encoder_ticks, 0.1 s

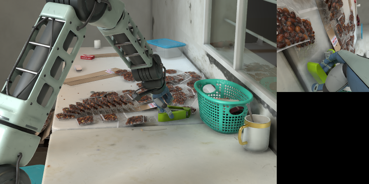R joints -45 32 7 100 -21 10 -38, 738 481 23, 55 -14 -83, -6 98 -20, 36, tips 13 15 104, 20 64 105, 5 63 106, -8 34 56, -18 33 50. Camera 475 -950 562, 11 95 -30, 99 -11 0
1530,2412,2125,3191,1804,2160,1619,36,13,15,104,20,64,105,5,63,106,-8,34,56,-18,33,50

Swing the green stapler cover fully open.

1531,2412,2126,3190,1804,2161,1619,27,13,19,105,20,59,105,5,57,106,-8,34,55,-18,33,50
